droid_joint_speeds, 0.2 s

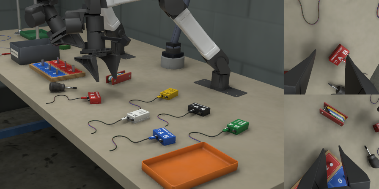R joints 12 31 78 80 55 46, 372 -107 120, -25 54 -81, 64 72 28, 31. L joints 30 42 59 81 101 -60, 457 151 80, 6 18 -98, 100 -1 6, 66. Camera 1172 1123 472, -62 -70 -35, -75 66 2

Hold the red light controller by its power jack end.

[0.00, 0.00, 0.00, 0.00, 0.00, 0.00, 0.59, 0.11, 0.12, -0.11, 0.00, 0.09, -0.58, 0.12]
